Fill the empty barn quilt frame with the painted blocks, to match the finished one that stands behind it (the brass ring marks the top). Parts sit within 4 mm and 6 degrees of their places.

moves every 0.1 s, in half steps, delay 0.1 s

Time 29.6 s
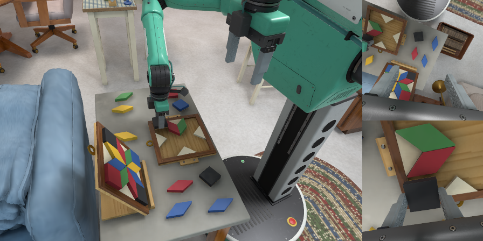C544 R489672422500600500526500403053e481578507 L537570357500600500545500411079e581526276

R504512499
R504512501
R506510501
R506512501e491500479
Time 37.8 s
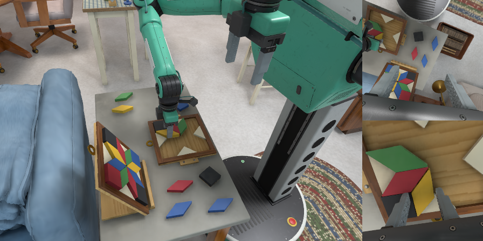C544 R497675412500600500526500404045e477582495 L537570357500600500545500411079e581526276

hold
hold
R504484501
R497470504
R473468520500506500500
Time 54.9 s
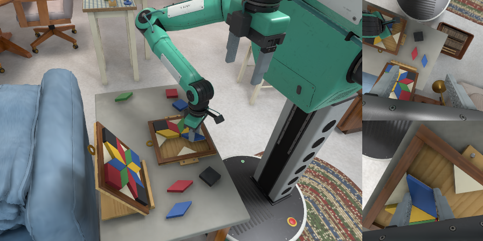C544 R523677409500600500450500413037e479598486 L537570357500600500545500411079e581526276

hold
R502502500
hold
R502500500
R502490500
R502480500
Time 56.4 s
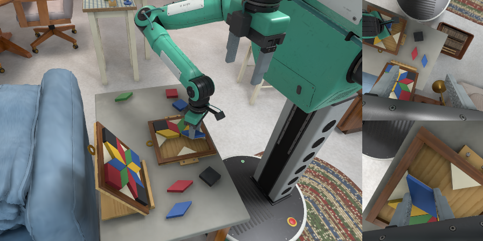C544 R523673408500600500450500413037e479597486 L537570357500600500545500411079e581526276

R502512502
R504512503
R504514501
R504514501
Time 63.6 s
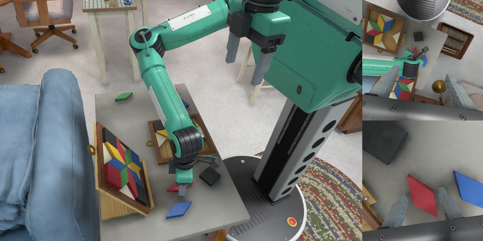C544 R511679355500600500500500400053e481597439 L537570357500600500545500411079e581526276

R502500502500500500480
hold
hold
hold
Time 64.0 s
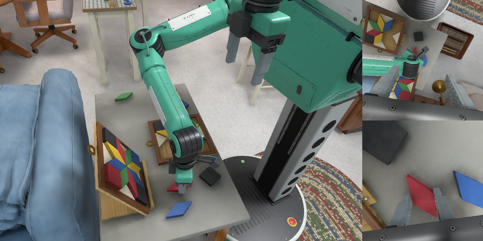C544 R511679355500600500500500400037e481597439 L537570357500600500545500411079e581526276

hold
R502502502500500500495
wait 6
R504486503
R503466507500506500500
R506452531500528500500
R510452560500550500500
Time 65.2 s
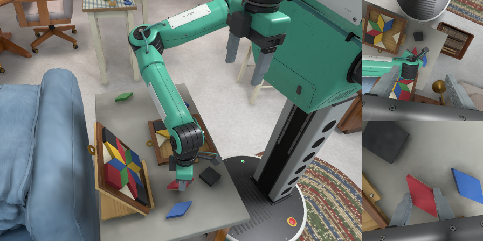C544 R511673358500600500491500400037e479594442 L537570356500600500545500411079e581526276

R513468579500564500500
R512486583500570500500
R513496581500572500500
R515500579500572500500e496512570
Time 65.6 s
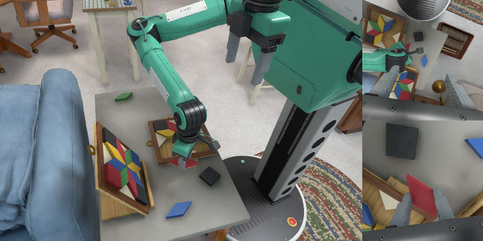C544 R514668375500600500443500418037e477595458 L537570357500600500545500411079e581526276

R515502581500572500500e500514573
R512506583500570500500
R513510579500562500500
R512512570500552500500
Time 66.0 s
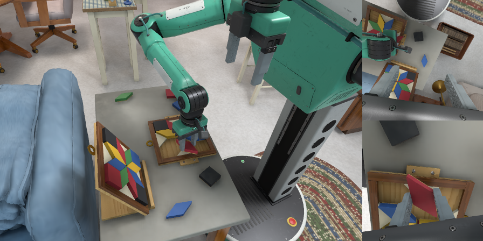C544 R516669392500600500410500457037e478599475 L537570357500600500545500411079e581526276

R509516548500536500500
R506518527500520500500
R503512510502508500500
R502506502
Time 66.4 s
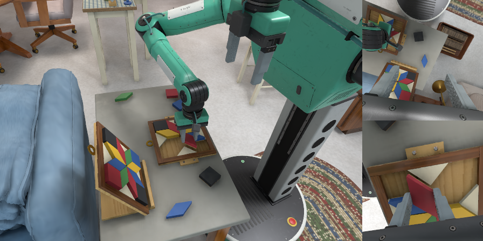C544 R517671399500600500403500474037e480601482 L537570357500600500545500411079e581526276

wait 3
R502500500
hold
R502500498
hold
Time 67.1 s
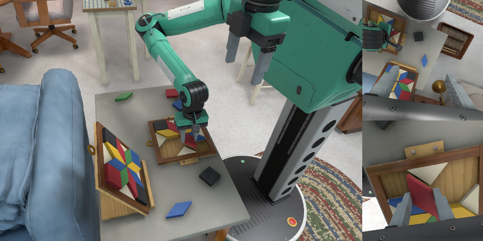C544 R517671399500600500403500474037e480601482 L537570357500600500545500411079e581526276

R502500500
hold
hold
R504510503
R504516503
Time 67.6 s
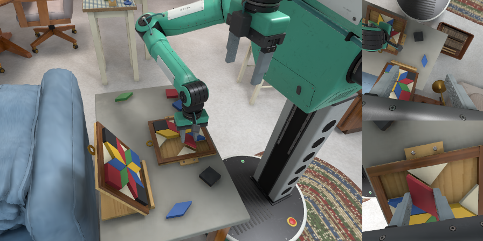C544 R517671399500600500403500474037e480601482 L537570357500600500545500411079e581526276

R505516505
R505512505
R505514505
R504516503
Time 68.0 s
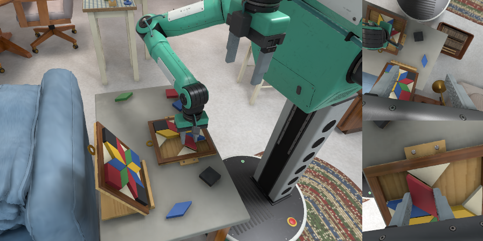C544 R517674400500600500403500474037e480603483 L537570357500600500545500411079e581526276

R502514500
R502510500
R504506501
R504504501
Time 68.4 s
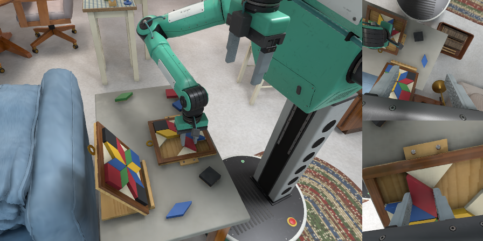C544 R518677400500600500403500474037e481604482 L537570357500600500545500411079e581526276

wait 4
R502504502
hold
hold
R502504502500500500510
R502504502500500500508
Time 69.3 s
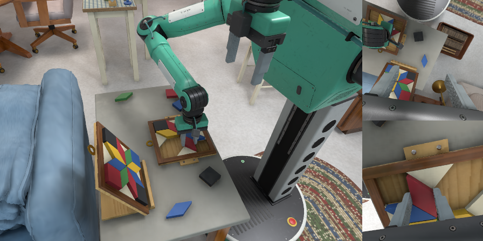C544 R518677400500600500403500474045e481604483 L537570357500600500545500411079e581526276

hold
hold
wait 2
R504484501
R507466495500496500500
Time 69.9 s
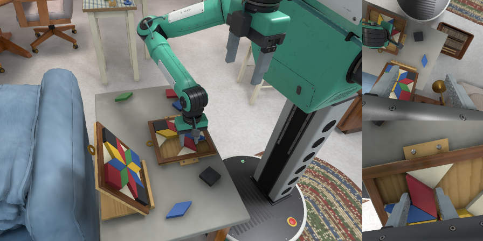C544 R518677400500600500403500475045e481604483 L537570357500600500545500411079e581526276

R519460466500486500500
R535464438500476500512e488488413
R543478423500468500500e490490400
R546492420500464500512e501500395
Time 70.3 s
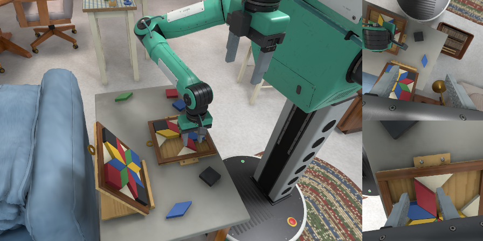C544 R522669391500600500408500462057e478601468 L537570357500600500545500411079e581526276

R544500419500464502500
R544502421500464500500
R542508429500470500500
R537514441500476500500
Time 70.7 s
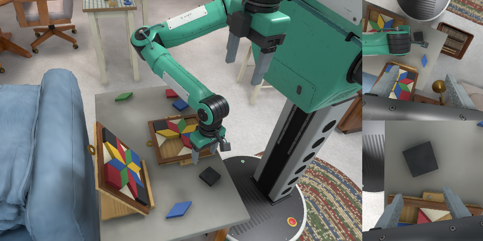C544 R532668373500600501421500438069e481602446 L537570357500600500545500411079e581526276

R524520461500484500500
R513520482498492500500
R505512497
hold
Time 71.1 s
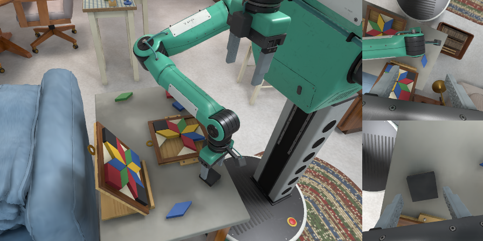C544 R536672366500600500428500431069e483604440 L537570356500600500545500411079e581526276

hold
hold
R504510501
R504520499
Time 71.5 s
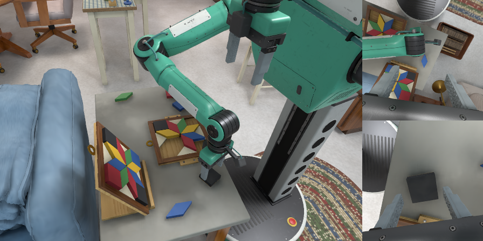C544 R536672366500600500428500431069e484604440 L537570357500600500545500411079e581526276

R504526499
R504526499
R504520501
R502512502
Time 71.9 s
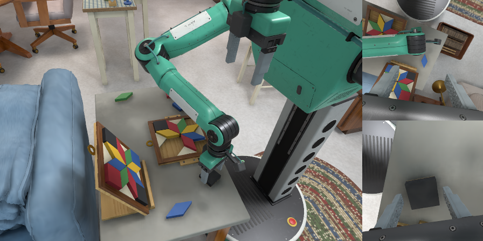C544 R536677365500600500428500431069e485607439 L537570357500600500545500411079e581526276

hold
hold
R502500502500498500481
hold
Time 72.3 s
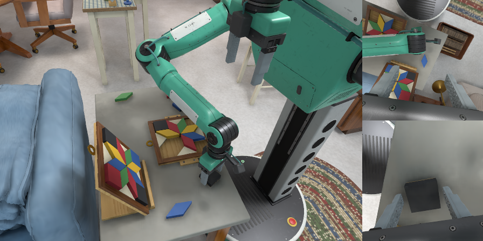C544 R536678365500600500428500431069e485607439 L537570357500600500545500411079e581526276

hold
hold
hold
R502502500500500500495
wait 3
R502484502
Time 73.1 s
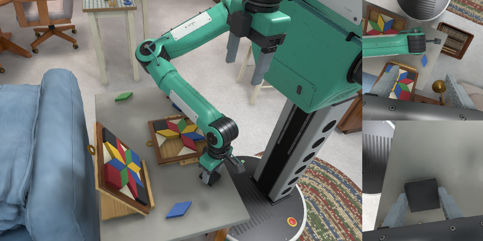C544 R536678365500600500428500430053e485607439 L537570357500600500545500411079e581526276

R501468506500502500500
R497458532500514500500
R494458560500526500500
R489470575500532500500
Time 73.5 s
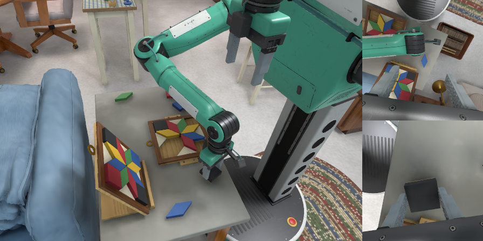C544 R536671369500600500424500436053e482604445 L537570356500600500545500411079e581526276

R488486581500534500500
R488498581502534500500
R489504579502534500500
R489508575500532500500
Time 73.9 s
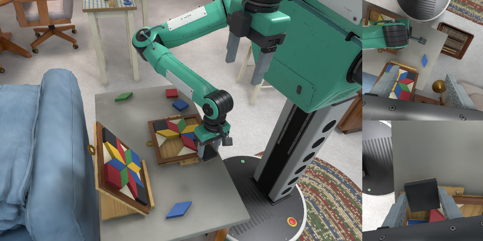C544 R533668386500600500410500457053e480605463 L537570357500600500545500411079e581526276

R490510567500526500500
R495514546502516500500
R499516524502508500500
R501510510
